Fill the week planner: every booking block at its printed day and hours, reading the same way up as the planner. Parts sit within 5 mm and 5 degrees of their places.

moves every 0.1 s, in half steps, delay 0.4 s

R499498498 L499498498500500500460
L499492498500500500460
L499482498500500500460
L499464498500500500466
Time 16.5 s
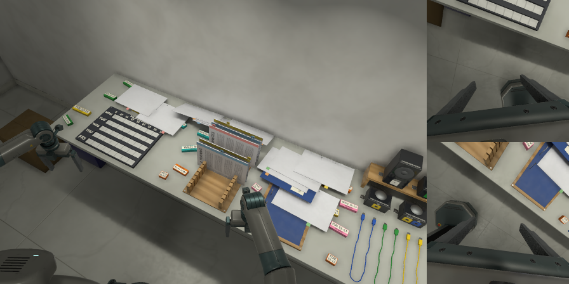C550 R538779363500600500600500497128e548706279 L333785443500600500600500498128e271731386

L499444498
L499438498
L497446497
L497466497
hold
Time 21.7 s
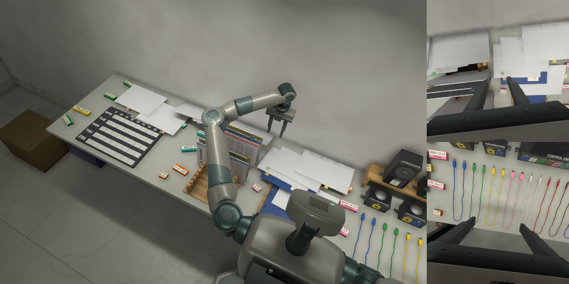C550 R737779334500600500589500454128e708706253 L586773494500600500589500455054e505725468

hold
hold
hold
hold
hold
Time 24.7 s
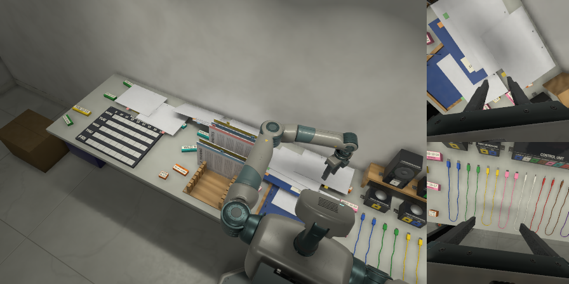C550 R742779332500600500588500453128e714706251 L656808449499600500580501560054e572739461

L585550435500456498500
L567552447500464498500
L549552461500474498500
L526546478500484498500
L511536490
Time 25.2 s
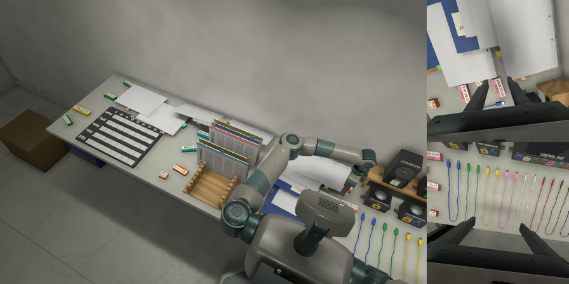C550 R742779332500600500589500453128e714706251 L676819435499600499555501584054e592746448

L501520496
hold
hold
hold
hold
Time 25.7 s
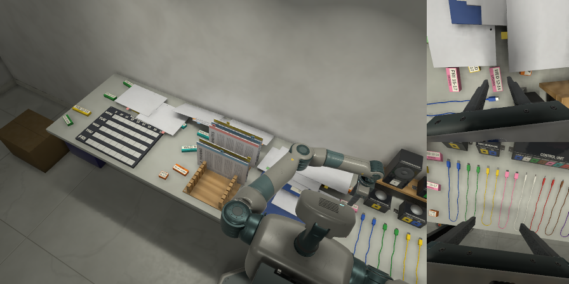C550 R741779332500600500589500453128e714706251 L683828430499600499544501590054e599752442

L499504498
L500510494
L501524488
L502536484
L502544486
L502544490
L499536496
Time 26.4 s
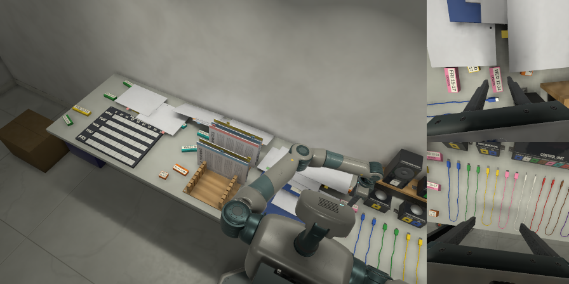C550 R741779332500600500588500453128e714706251 L683829430500600499544501590054e599753441

L499526498
hold
L498504500
hold
L496498499500500500460
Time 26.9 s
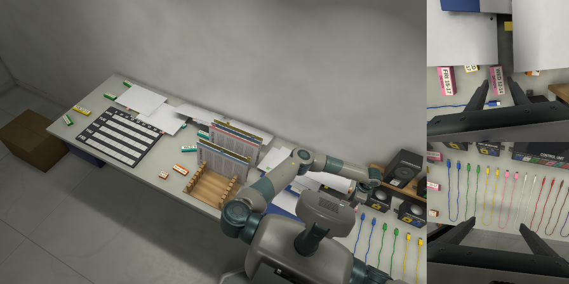C550 R742779332500600500589500453128e714706251 L684838428500600499544501590054e600758439

L496498499500500500460
L496498499500500500460
L498498500500500498490
R496498499500500500460 L498498500500500498490
R491502504500496500460 L498498500500500500490
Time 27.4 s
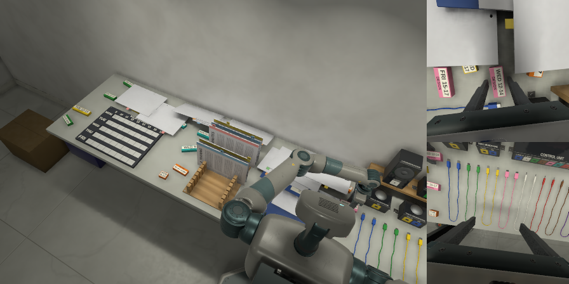C550 R741779332500600500589500453128e714706251 L684840428500600499544501590049e600759439

R482506512500492500460
R467516525500484500466
R454524536500476500500 L498496500
R436534550500466500500 L496488499
R425540559500460500500 L496476499
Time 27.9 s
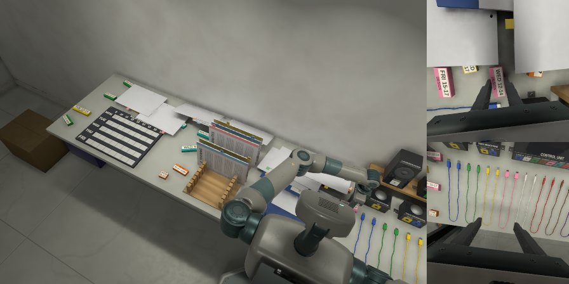C550 R741779332500600500589500454074e714707252 L684840428500600499544501590035e600759439

R426538555500462500500 L496462499
R436532548502468500500 L496452499
R446528542502472500500e540574537 L496448499
R449526537502474500500 L490444499
R451526537500474500500e522500543 L481440501
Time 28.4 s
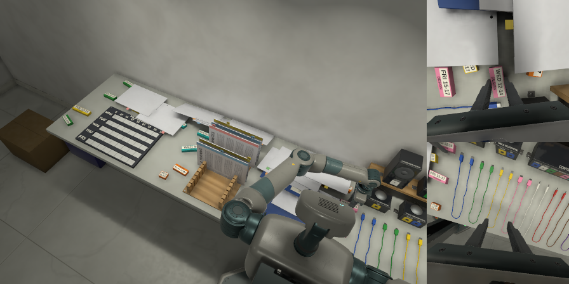C550 R731785340500600499596500472054e719712257 L684838428500600500544501590035e600758439

R451524537500474500500e506436547 L470438505
R449524538500474500500e500408558 L464434505500502500500
R441526545502472500500e499408570 L449430507
R433534553502466500500 L429424511
R424540561502460500500 L409418516
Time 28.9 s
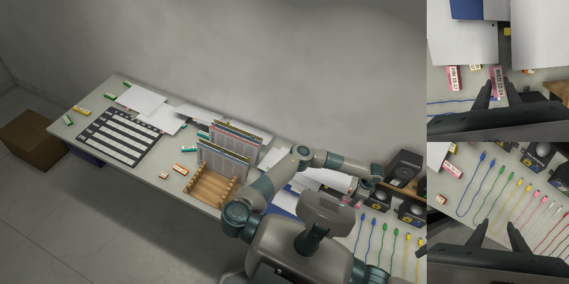C550 R719792350500600499600500495054e727719268 L683827428500600500544500590035e598750443

R415546567501454502500 L397414517
R411548572501452502500 L388412519
R409548572501452502500 L386410518500502502500
R409548572502452500500 L386410518
R407548571502452500500 L386410516
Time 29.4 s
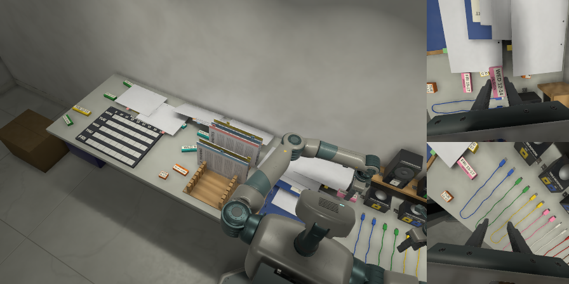C550 R707799360501600499599499516054e727703283 L671813430500600500545500589035e588742451

R407550571502452500500 L388410517
R409550572501452502500e476508659 L388410517
R411550572501452502500e481534648 L394416518498502501500
R414548571502454500500e484552634 L405424515
R422550563504458501500 L423438511500502502500
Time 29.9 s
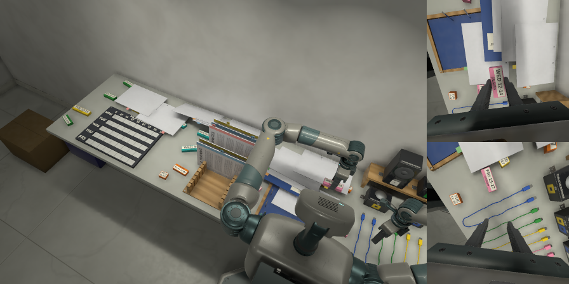C550 R686811376501600499585500553054e724693324 L646792434500600500545499589035e563729463

R438554550504468501500 L445454506
R458550535502478500500e484546577 L464472503
R477542517e496542547
R490530506
R498516501502498500500
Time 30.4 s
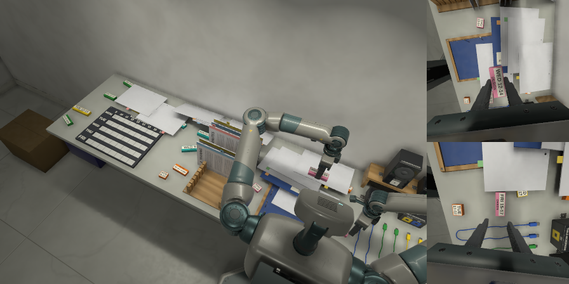C550 R668822390500600499563500578054e719701352 L626776437500600500546500589035e546721467

hold
hold
hold
hold
L498498500
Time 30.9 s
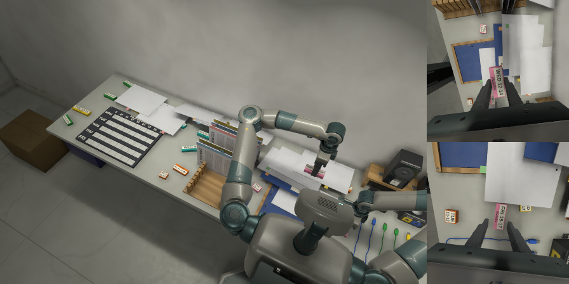C550 R664829394500600500557500582054e718707359 L623774438500600500547500588035e545720467

R499496498
hold
hold
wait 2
R500498498 B500501500
R503498495 B500503500
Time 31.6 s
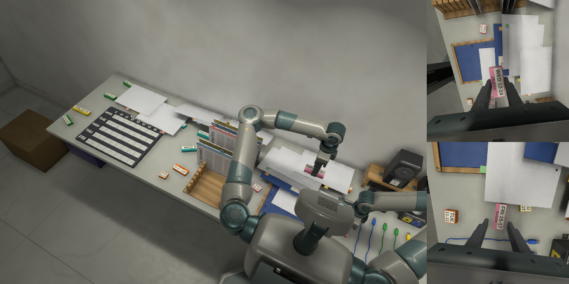C550 R664829394500600500557500582054e719707358 L623774438500600500547500589035e545720467

R508498492 B500506500
R513498491 B500508500
R518498488 B500510500
R522498485 B500512500
R525500484 B500514500
R527498482 B500514500
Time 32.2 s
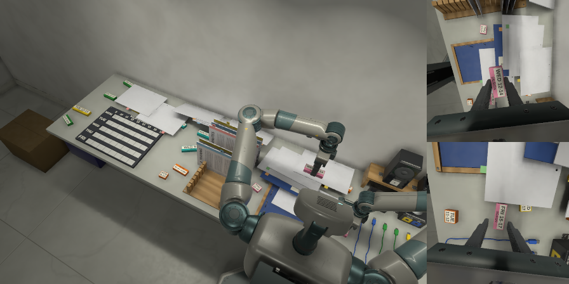C550 R664829394500600500557500582054e718707358 L622774438500600500547500589035e543720468

R529498483 B500515500
R532498479 B500515501
R532498481e518508461 B500515500
R530498481 B500514500
R529498483 B500514500
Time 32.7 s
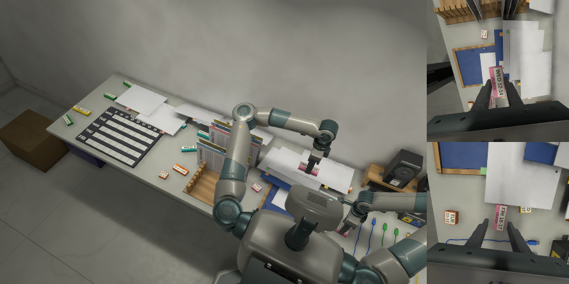C550 R663829394500600500557500582054e714707354 L615774442500600500547500589035e536720472

R527498484 B500512501
R522498485 B500511500
R520500487 B500509500
R515500489 B500507500
R510498494 B500504500
